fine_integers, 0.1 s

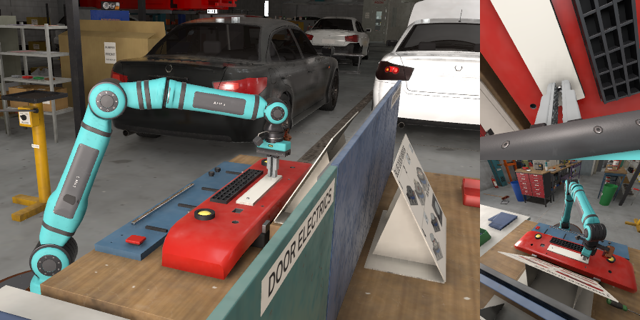R 698 426 85, 0 0 -100, -100 7 0, 8. Camera 1330 -1112 619, -43 86 -28, 89 45 2
69765,42640,8502,21400,-22965,24,777

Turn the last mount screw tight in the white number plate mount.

69790,42693,8640,12408,-28904,51,0
